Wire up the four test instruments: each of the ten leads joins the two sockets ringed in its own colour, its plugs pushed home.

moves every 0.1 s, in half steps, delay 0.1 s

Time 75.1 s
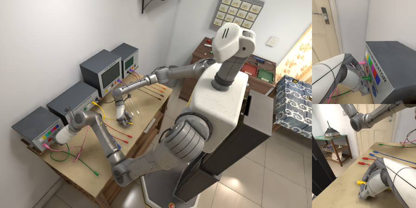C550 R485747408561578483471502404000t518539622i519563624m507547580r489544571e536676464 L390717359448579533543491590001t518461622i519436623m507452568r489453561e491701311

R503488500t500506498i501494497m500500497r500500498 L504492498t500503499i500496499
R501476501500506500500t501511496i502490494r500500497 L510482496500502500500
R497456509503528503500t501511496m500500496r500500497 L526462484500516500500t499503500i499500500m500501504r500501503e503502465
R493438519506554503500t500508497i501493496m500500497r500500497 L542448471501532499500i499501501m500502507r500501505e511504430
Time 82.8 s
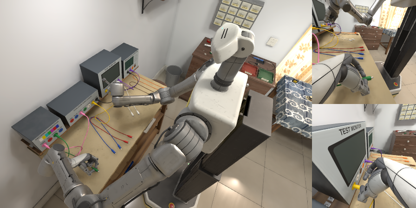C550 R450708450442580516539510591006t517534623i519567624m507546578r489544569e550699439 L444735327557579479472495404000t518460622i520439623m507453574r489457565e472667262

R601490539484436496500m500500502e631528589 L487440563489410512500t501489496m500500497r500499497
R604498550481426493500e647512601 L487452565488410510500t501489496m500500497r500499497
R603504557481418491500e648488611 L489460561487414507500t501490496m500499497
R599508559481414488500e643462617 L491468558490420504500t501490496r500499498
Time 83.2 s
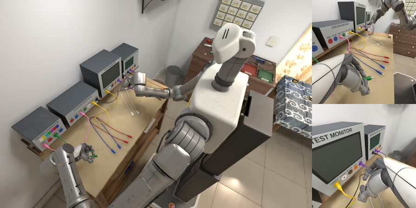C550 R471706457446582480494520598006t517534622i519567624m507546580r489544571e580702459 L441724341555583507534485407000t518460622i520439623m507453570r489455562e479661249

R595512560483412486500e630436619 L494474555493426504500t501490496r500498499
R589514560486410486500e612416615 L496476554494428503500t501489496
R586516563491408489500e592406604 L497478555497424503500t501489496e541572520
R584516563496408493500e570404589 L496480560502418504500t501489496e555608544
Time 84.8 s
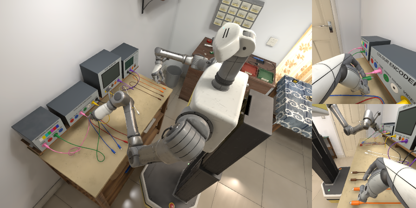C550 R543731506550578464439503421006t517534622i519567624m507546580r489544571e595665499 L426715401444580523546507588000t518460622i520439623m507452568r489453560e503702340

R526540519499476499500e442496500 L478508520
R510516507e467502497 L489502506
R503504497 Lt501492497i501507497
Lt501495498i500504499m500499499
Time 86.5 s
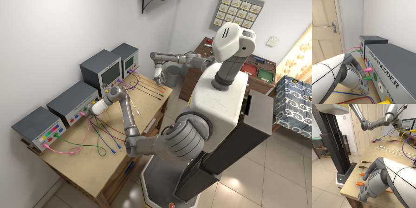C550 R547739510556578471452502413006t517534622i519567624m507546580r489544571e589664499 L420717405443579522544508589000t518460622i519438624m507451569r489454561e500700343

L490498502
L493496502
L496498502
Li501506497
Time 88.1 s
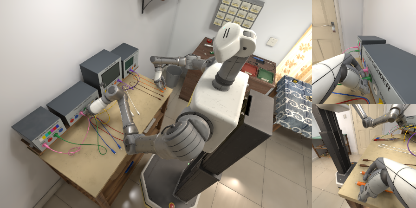C550 R549746506556578471452502412006t517534622i519567624m507546580r489544571e589668497 L417717407443579522544508589000t518460622i519439623m507451568r489454560e498698345

R499506499 L493498502t505463476
L499498499t505464476
Lt505464477
Lt505464477i508534472
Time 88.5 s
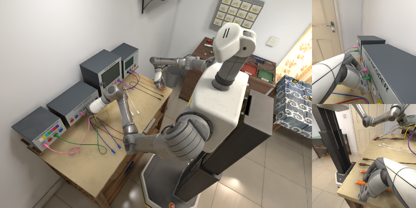C550 R548747506556577471452502412006t517534622i519567624m507546580r489544571e588669497 L417717407443579522544508589000t518459622i519438623m507451568r489453561e498698345

R503498497 Lt505464477
Lt505464477
Rt500502500i500498500 Lt503472484i506528481
R501498496t501505500i500495500 L500500497t501490496i502511495
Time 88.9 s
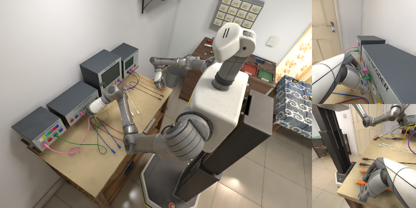C550 R549747506556578471452502412006t517535622i519567624m507546580r489544571e589669497 L417717407443579522544508589000t518459622i519438623m507451568r489453561e498698345

R503498494t501505500i500495500 Lt500501500i500499500
Rt501505500i501494500 L500500497
Rt500501500i500498499 Lt500501500i500498500
Rt500504498i501495497m500501499r500500499 Lt500501500
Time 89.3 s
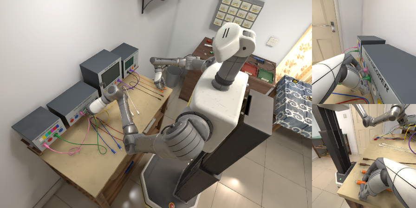C550 R549747506556578471452502412000t518539623i519563625m507546580r489544571e589669497 L417717407443579522544507589000t518460622i519437623m507451568r489453561e498698345

Rt501509496i502491494m500500497r500500497 L501498496t499503500i499496500
R501490499t501512495i502488494m500500496 L504492496t499504500i499496500
R500478497501504501500t501511496r500500497 L508482494i499496500
R493452502504526504500t501511496i501490495m500500497r500500497 L524464487501512499500t500503500m500501502r500501502
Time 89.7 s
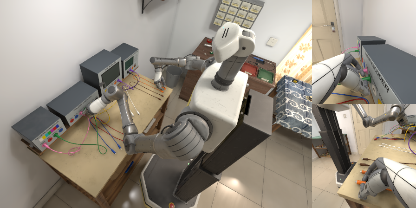C550 R549746506556578471451502413000t518540622i519561623m507547576r489544568e591668497 L417715407443579522544507589006t517464622i518432623m507451568r489453561e499698345

R483428506507552507500t501511496m500500497r500500497 L542450479500528497500i500501500m500501506r500502505
R478420509512574508500t501511496m500500497r500500497e607450519 L556454479497550494500m500500506r500503507e505528422
R472426509516586510500t501511496i502491496m500500497r500501497e622444511 L563466483497570492500m500500507r500502507e501528404
R465436511521592509500 L565482490494584489500m499500506r500501505e496522394
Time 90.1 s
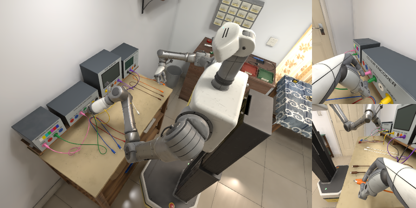C550 R543732507534583457417505444000t518540622i519561623m507547573r489544564e612658501 L428707404456582538572506570007t517465622i518433623m507452575r489456568e500704330

R461446509524594507500t501511496m500500497r500501497 L562492499491590489500m500501504r500500503e486508396
R459454508520590502500 L560500507488594489500m500500502r500500502e471494400
R462462508517582500500t501511496i501490495m500501497r500501498 L557504513487596490500m500500502e455480408
R466470506514570500500t501511496 L554508519486596492500e442468419
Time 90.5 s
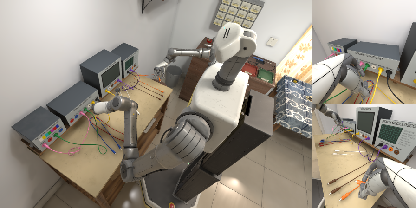C550 R534723510507590458401509504000t518540622i520561623m507547569r489545561e631644501 L443707406492587548599503511006t517466622i518433623m507453579r489456571e495704309

R469474504508562500500t501511496r500502499 L551510521486598495500e429454430
R470478499506556500500t501511495m500501499e520500491 L550514523489598497500e421444444
R472482501503556500500 L549516527491598497500e414434460
R468482502500562500500 L547520529493598496500
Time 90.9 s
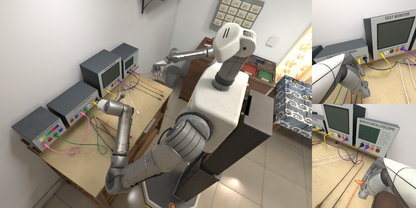C550 R527719511491592462411510545000t518540622i519561623m507549568r489547560e636642499 L455710411523592532583499443006t517466622i518433623m507453580r489456571e480693297

R462480505497570500500 L546520530494598497500
R455480507493584504500 L545522531496598496500
R449480510492594509500 L542524534496598496500e425424561
R445484508490598513500 L542528537497596494500e441436590
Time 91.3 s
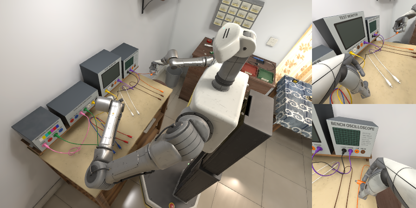C550 R517715513469590469449512585000t518540622i519561623m507549568r489547560e634664491 L466716417539592505526494404006t517466622i518433623m507453580r489456571e463677303

R441488507491598519500t501511495 L545530540496596493500e459448616
R438492507493598521500t501511495 L545534540494594494500e479460638
R431496509496598521500t501511495 L546540541493594496500
R422504512500594517500t501511495 L548546540494592497500
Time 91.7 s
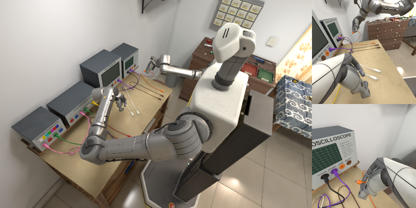C550 R503713516443582495514516598000t518540622i519561623m507549568r489547560e613689477 L475724424535590474458490410006t517466622i518433623m507453580r489456571e458669329

R415512513502586513500t501511495e326558445 L545552537494586500500
R424514513502556507500t501511495e365522471 L535558527497572503500
R442510514t501511495 L526556519499556504500
R468506511t501511495 L516538507500532503500
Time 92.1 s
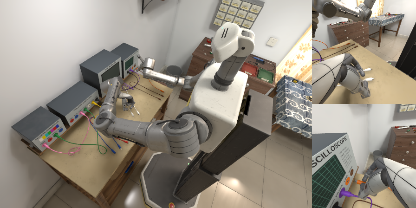C550 R488716521441579519551518584000t518540622i519561623m507549568r489547560e587696470 L481736430516589458418488444006t517466622i518433623m507453580r489456571e468666357

R485502505t501511495 L507518501
Rt501509496i502492496
Rt500506498i501496498 L498500496
Rt500504498i500497499
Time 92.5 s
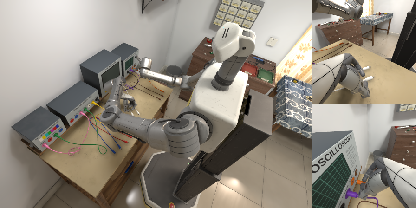C550 R486716522441579519551518584000t518540622i520561623m507549568r489547560e585696470 L482739430514589457416488448006t517466622i518433623m507453580r489456571e470666360

Rt500504498m500500501r500499500
Rt500504498
Rt500505498i501495498r500499501
R500496497
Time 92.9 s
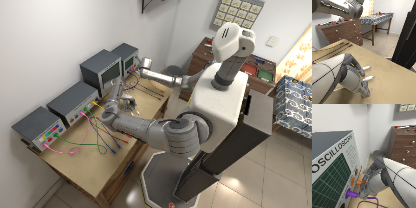C550 R486717522441579519551518584000t518540622i519562624m507549568r489546560e585696470 L482739430514589457416488448006t517466622i518433623m507453580r489456571e470666360

R496494502499498499500
R492492503498498496500
R492494503
R493496502
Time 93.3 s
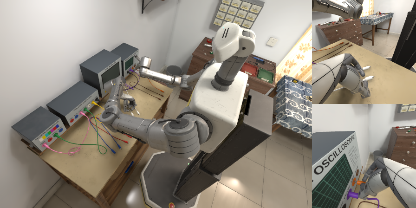C550 R484716523443580518550517585000t518540622i519562624m507549568r489546561e583695471 L482739430514589457416488448006t517466622i518433623m507453580r489456571e470666360

R494498500
R494496500
hold
hold
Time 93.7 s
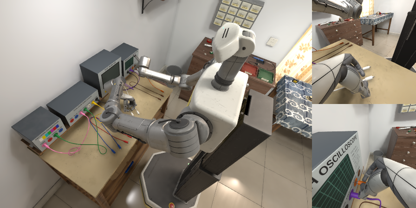C550 R483716523443580518550517585000t518540622i519562624m507549568r489546561e582695471 L482739430514589457416488448006t517466622i518433623m507453580r489456571e470666360

hold
R504498496
R508498494t500506498i501494497
R510498493t500505499i501495498
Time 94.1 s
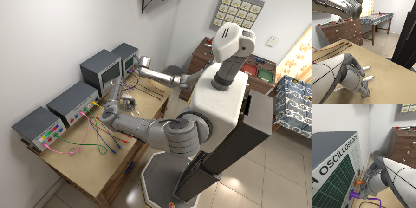C550 R484716523443580518550517585000t518540622i519562624m507549568r489546561e582695471 L482739430514589457416488448006t517466622i518433623m507453580r489456571e470666360

R510496493t500505498
R508496494t500505498
Rt500505498
hold
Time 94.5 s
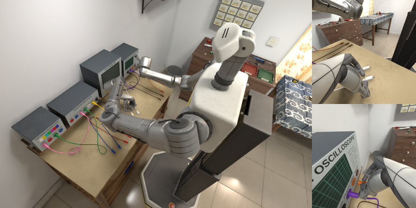C550 R485716522443580518550517585000t518540622i519562624m507549568r489546561e583695471 L482739430514589457416488448006t517466622i518433623m507453580r489456571e470666360

hold
R496500502500498500500
R492502503
R490500504
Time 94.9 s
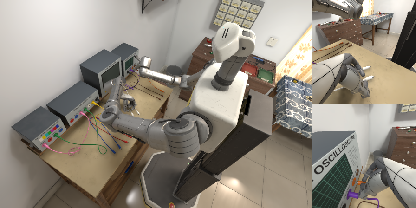C550 R484716523443580517550517585000t518540622i519562624m507549568r489546561e583695471 L482739430514589457416488448006t517466622i518433623m507453580r489456571e470666360

R492498503
R494498503
R494498500
R496496499
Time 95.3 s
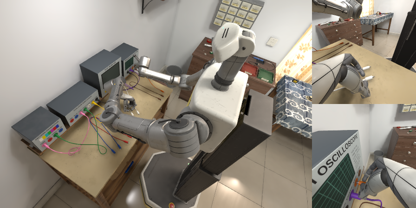C550 R483717524443580517550517585000t518540622i519562624m507549568r489546561e582695471 L482739430514589457416488448006t517466622i518433623m507453580r489456571e470666360

hold
hold
hold
hold
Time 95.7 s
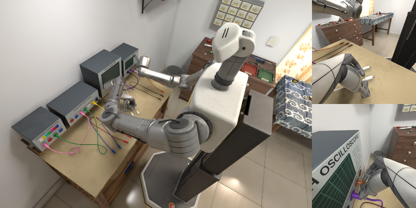C550 R483717524443580517550517585000t518540622i519562624m507549568r489546561e581695471 L482739430514589457416488448006t517466622i518433623m507453580r489456571e470666360

hold
hold
hold
R503498497499504499500
R506498494498506496500
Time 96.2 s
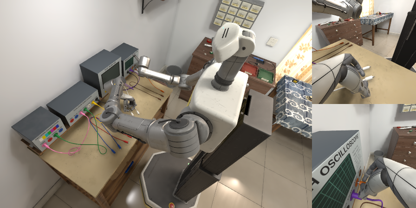C550 R483717524443580517550517585000t518540622i519562624m507549568r489546561e581695471 L482739430514589457416488448006t517466622i518433623m507453580r489456571e470666360

R503498494497508494500e480494503
R501498496496510493500
R499496499
R499498499
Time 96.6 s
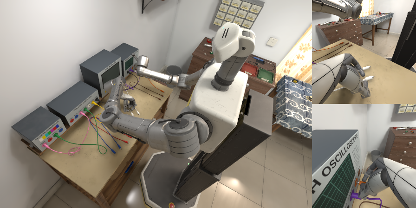C550 R483717524447583518556517581000t518540622i519562624m507549568r489546561e577694471 L482739430514589457416488448006t517466622i518433623m507453580r489456571e470666360

R497496500
R497496500
R494496500
hold
